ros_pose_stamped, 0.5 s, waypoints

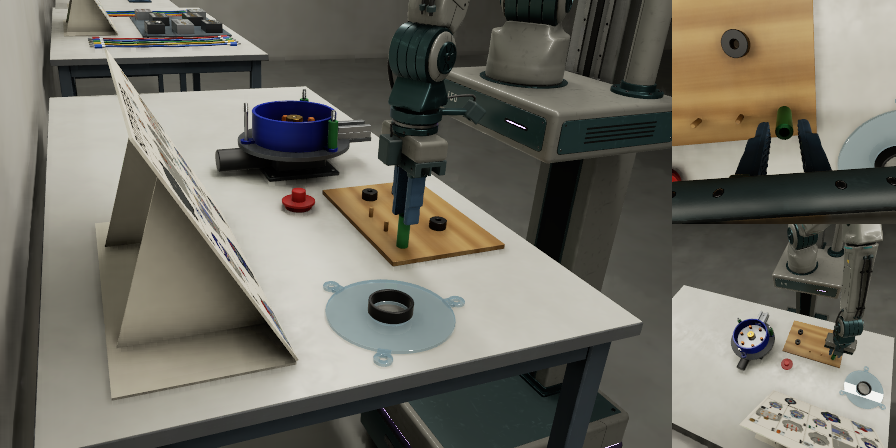R 452 258 65, 0 0 -100, 4 100 0, 27. Base. Camera 897 982 431, -38 -82 -42, -92 40 4
pose: {position: {x: 0.4525, y: 0.2581, z: 0.0652}, orientation: {x: 0.022, y: 1.000, z: -0.002, w: 0.002}}
gripper: {position: 0.0268}
base: {forward: 0.0000, left: 0.0000, turn_left: 0.000}

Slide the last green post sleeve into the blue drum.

pose: {position: {x: 0.4523, y: 0.2576, z: 0.0501}, orientation: {x: 0.022, y: 1.000, z: -0.002, w: 0.002}}
base: {forward: 0.0001, left: 0.0000, turn_left: 0.000}
